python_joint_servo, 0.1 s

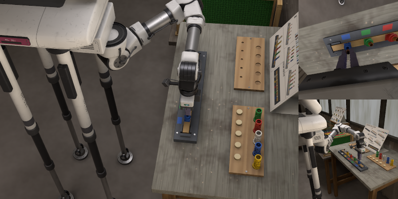R joints -44 104 79 132 73 89 89, 552 -144 969, 0 0 -100, -2 100 0, 11. Torso joints 618. Base. Camera 683 -1177 2352, -16 60 -78, 98 18 -7
arm.servo_j([-0.764, 1.812, 1.383, 2.307, 1.266, 1.545, 1.559])
arm.gripper.move(0.011)
torso.move(0.618)
base.move(0.000, 0.000, 0.000)

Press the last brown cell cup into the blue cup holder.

arm.servo_j([-0.764, 1.805, 1.399, 2.318, 1.280, 1.536, 1.552])
arm.gripper.move(0.000)
